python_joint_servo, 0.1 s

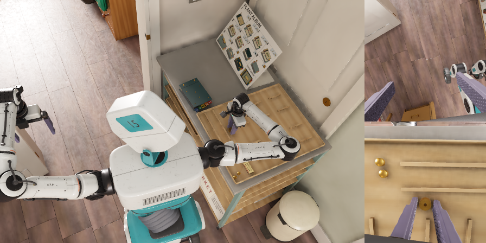R joints 90 105 -94 126 -92 87 -69, 274 -460 22, 0 0 -100, 100 0 0, 32. L joints 11 134 4 98 135 -98 9, 324 432 313, 0 0 -100, 0 -100 0, 128. Torso joints 316. Base. Camera -442 99 1476, 49 -19 -85, -30 -95 4
right.servo_j([1.568, 1.840, -1.640, 2.195, -1.613, 1.513, -1.212])
right.gripper.move(0.032)
left.servo_j([0.184, 2.332, 0.078, 1.711, 2.363, -1.711, 0.157])
left.gripper.move(0.128)
torso.move(0.316)
base.move(0.000, 0.000, 0.000)

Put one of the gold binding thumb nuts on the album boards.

right.servo_j([1.562, 1.841, -1.646, 2.196, -1.619, 1.501, -1.211])
